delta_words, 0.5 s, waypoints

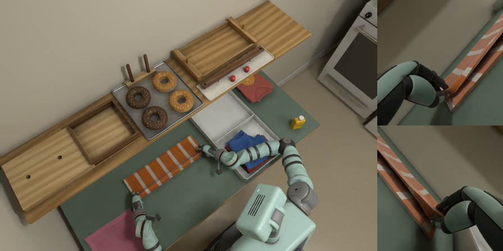R 58 1447 571, -42 86 30, -70 -51 50, 0, tips 14 34 103, 18 47 105, 3 45 103. L -267 1446 329, -22 84 50, 33 55 -77, 0, tips 14 -36 103, 19 -49 106, 4 -46 104. Base. Camera 1473, -1 89 45, 100 1 0

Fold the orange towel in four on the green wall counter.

R right 1 up 4 near 1 open 25t499484501i499514500m500516502 L up 4 near 1 open 23t498516502i499489500m500487502 B500500500
